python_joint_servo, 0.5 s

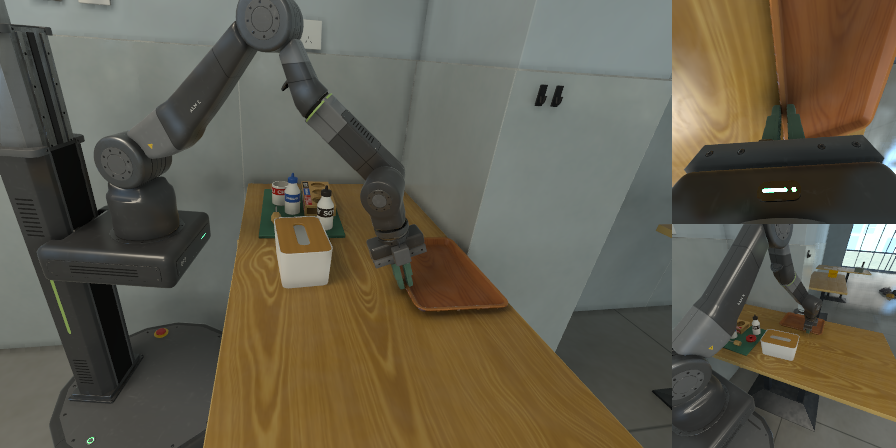R joints 8 55 74 12 32 -117, 687 -126 24, 34 6 -94, 92 17 34, 9. Torso joints 396. Base. Camera 522 -778 469, 1 90 -44, 100 2 6
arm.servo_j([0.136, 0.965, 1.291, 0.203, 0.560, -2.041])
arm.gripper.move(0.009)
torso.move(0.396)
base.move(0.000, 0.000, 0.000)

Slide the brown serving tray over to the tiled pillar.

arm.servo_j([-0.097, 0.915, 1.439, 0.076, 0.440, -1.725])
arm.gripper.move(0.000)
